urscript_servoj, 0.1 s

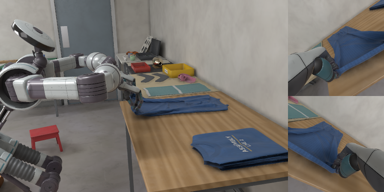R joints 134 47 -98 129 53 -83 90, 682 -96 78, 6 0 -100, 99 -8 6, 0, tips 11 58 149, 30 60 152, 4 70 156. L joints 124 62 -86 127 -125 73 -115, 702 200 77, 5 -1 -100, -100 8 -5, 0, tips 20 -48 154, 30 -64 155, 3 -61 154. Torso joints 276. Base. Camera 446 -1665 608, 18 94 -28, 98 -20 -5
servoj([2.3468, 0.8194, -1.7051, 2.2446, 0.9226, -1.4563, 1.5749]) # right
rq_move(255) # right
set_thumb([0.011, 0.058, 0.149]) # right
set_index([0.030, 0.060, 0.152]) # right
set_middle([0.004, 0.070, 0.156]) # right
servoj([2.1576, 1.0791, -1.4927, 2.2133, -2.1888, 1.2781, -2.0061]) # left
rq_move(255) # left
set_thumb([0.020, -0.048, 0.154]) # left
set_index([0.030, -0.064, 0.155]) # left
set_middle([0.003, -0.061, 0.154]) # left
set_torso([0.276])
set_base([0.000, 0.000, 0.0000])

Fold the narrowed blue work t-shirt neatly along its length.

servoj([2.3297, 0.8243, -1.7169, 2.2771, 0.8627, -1.4655, 1.6092]) # right
set_thumb([0.025, 0.083, 0.137]) # right
set_index([0.029, 0.044, 0.144]) # right
set_middle([0.006, 0.054, 0.148]) # right
servoj([2.1345, 1.0988, -1.4971, 2.2430, -2.2401, 1.2570, -1.9786]) # left
set_thumb([0.026, -0.088, 0.135]) # left
set_index([0.028, -0.039, 0.143]) # left
set_middle([0.007, -0.050, 0.148]) # left
